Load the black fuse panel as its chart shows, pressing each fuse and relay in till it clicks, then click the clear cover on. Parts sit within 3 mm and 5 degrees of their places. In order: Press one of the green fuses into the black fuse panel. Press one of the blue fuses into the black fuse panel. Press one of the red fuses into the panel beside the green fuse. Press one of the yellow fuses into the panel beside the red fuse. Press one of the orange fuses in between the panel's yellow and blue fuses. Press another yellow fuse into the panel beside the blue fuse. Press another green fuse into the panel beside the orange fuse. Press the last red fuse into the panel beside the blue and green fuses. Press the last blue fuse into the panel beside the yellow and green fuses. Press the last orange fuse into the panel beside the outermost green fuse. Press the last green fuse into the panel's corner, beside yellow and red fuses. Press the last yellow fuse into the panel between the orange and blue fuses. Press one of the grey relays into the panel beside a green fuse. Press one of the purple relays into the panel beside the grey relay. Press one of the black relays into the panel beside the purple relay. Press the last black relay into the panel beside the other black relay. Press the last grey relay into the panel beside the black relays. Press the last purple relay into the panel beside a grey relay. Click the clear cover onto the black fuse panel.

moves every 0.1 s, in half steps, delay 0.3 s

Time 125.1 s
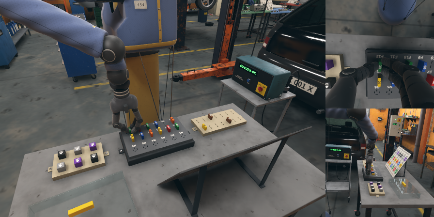C535 R463640409505600503593494535004t500487676i515513677m485513678e363504411

R501480502
R505470502i500501500m500499500
R520462504m500499500
R539460508m500500501
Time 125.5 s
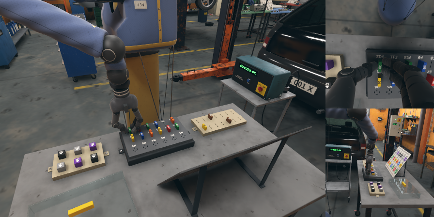C535 R463640409505600503593494535011t500483676i515516678m485516678e363504411

R568472515t500499500m500501500e557484476
R594486518t500499501e588492466
R608494519e607498464
R608498519500498500500e600504469
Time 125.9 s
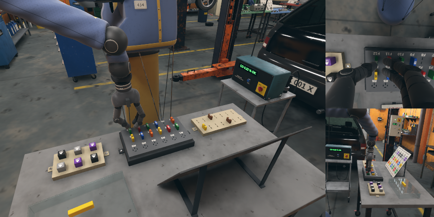C535 R467633409505600502593494535012t500482676i515517678m485516678e365501411

R607498521e600506474
R605498522e600510478
R604496520e600508483
R606498519e604508487
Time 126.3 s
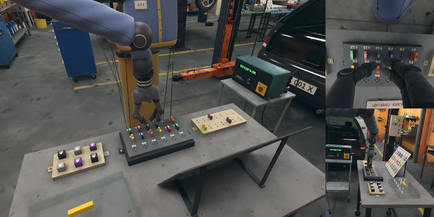C535 R488631413505600502593495536013t500481677i515517678m485517678e387499404

R608498519
R607498521
R607496521499498498500e604510501
R603498518e601506504
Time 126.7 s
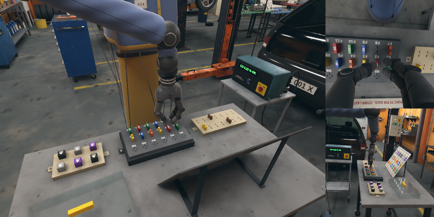C535 R510631417505600502593495536013t500481677i515517678m485517678e410500400

R601500517
R589506516
R573516515
R554522512
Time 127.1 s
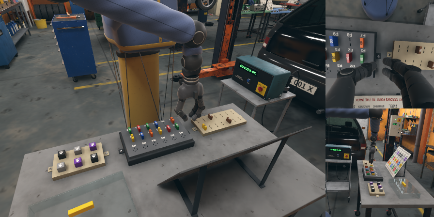C535 R533631421505600502593495537013t500481677i515517678m485517678e433501400

R532524507497500499500
R513522505
R504516505
R501508502e503506501
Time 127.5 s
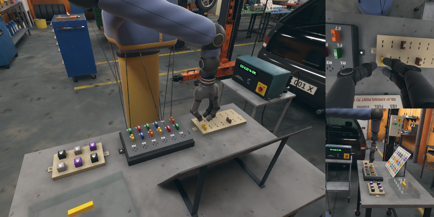C535 R549635423505600503593495537013t500481677i515517678m485517678e448506402

Re500500500
hold
hold
hold
